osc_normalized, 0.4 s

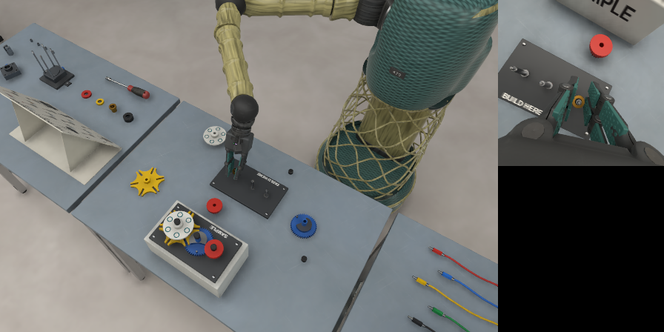R 841 -227 80, 42 15 -90, 33 -94 0, 21. Camera 1325 259 1173, -41 -35 -84, -65 76 0

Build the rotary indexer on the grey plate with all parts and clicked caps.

[0.006, 0.000, -0.217, 0.000, 0.000, 0.001, 1.00]
